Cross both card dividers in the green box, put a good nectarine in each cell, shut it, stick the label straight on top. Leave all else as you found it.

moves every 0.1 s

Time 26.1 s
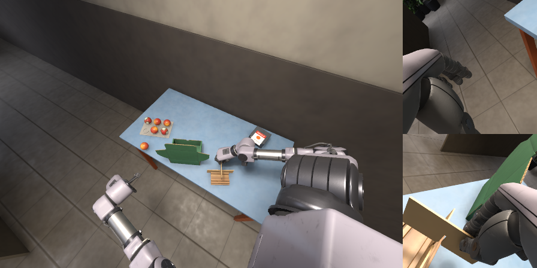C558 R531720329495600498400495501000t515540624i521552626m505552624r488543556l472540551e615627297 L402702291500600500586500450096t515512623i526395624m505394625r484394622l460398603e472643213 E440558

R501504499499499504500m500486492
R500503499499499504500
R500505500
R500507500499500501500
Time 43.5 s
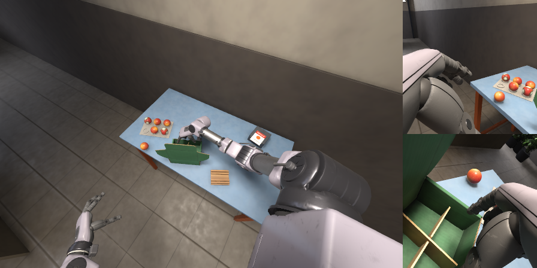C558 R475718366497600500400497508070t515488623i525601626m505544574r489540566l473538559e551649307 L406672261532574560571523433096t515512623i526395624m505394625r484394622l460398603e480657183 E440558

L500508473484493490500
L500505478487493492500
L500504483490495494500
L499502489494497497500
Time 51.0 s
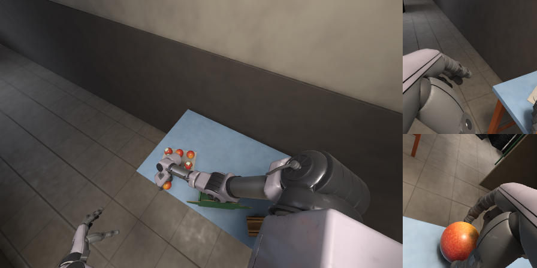C559 R443735303501600500423500436036t515511624i523580626m505544574r489540566l473538560e516647280 L404672252537581546579499439096t515512623i526395624m505394625r484394622l460398603e478653184 E440558

Rt500502500i500496500r500500499l500500499
Rt501508500i500493499m500499497r500500498l500500498
Rt501513499i499491498m500500497r500500497l500500497
Rm500500497r500500497
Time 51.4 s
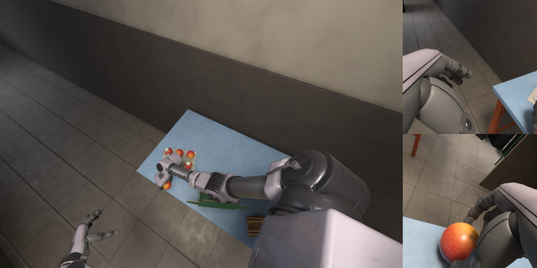C559 R443735303501600500423500436034t515511624i523577625m505544572r489540564l473538558e516647280 L404672252537581546579499439096t515512623i526395624m505394625r484394622l460398603e478653184 E440558

Rt501513499i499489499m500500497r500500497l500500498
R500496500i499488499m500500497r500500497l500500498
R500484500t501512499i499488498m500500497r500500497l500500498
R502472502m500500497r500500497l500500498
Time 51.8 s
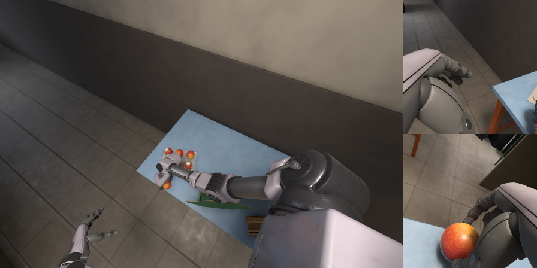C559 R443733303500600500423500436032t514513624i523576626m505544568r489540560l473538555e517648279 L404672252537581546579499439096t515512623i526395624m505394625r484394622l460398603e478653184 E440558

R512464509499500502500
R523464517497501503500t502512499m500500497r500501497l500501498
R536469522495502504500
R543472522495502505500m500500497l500501498
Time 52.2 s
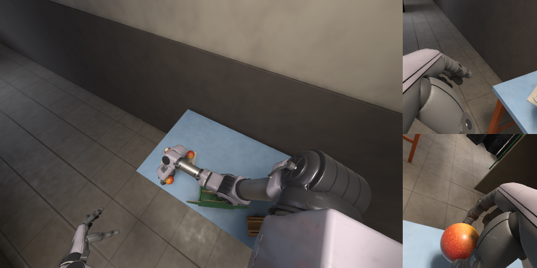C559 R451719308496600497422495437032t514513624i523576625m505544565r488541557l473539553e531653279 L404672252537581546579499439096t515512623i526395624m505394625r484394622l460398603e478653184 E440558

R550476515496502505500m500501498r500501499l500501498
R553478506497503505500
R554482497498504505500
R554485491499505505500r500501499l500501499
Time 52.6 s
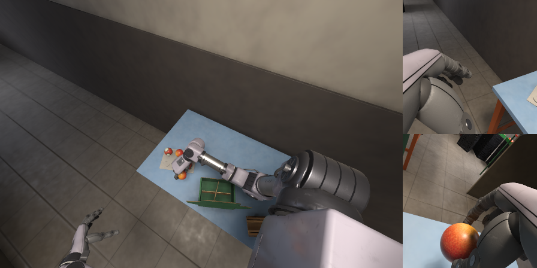C559 R472709311489599494420487441033t514513624i523576625m505545563r488542556l472540551e559655283 L404672252537581546579499439096t515512623i526395624m505394625r484394622l460398603e478653184 E440558

R555489488501506506500
R556494486502507506500
R556502485503510507500
R553510485505512508500
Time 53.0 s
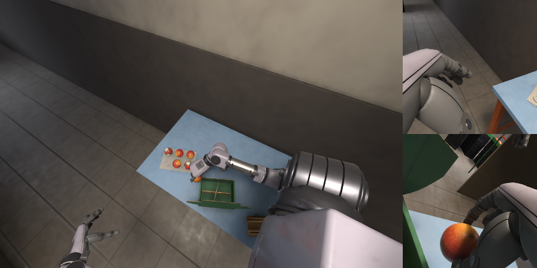C559 R495706306480598499416482449033t514513624i523576625m505545563r488543555l472540550e591646281 L404672252537581546579499439096t515512623i526395624m505394625r484394622l460398603e478653184 E440558

R546513487506511507500
R534512490505509506500
R518507495
R507504499
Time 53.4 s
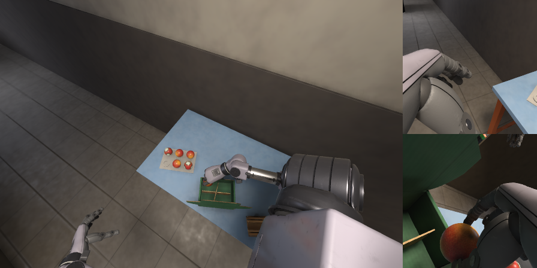C559 R509711302472596508412478459033t514513624i523576625m505545563r488543555l472540550e608636275 L404672252537581546579499439096t515512623i526395624m505394625r484394622l460398603e478653184 E440558

hold
hold
R499513498500501500500t503513499
R498527498
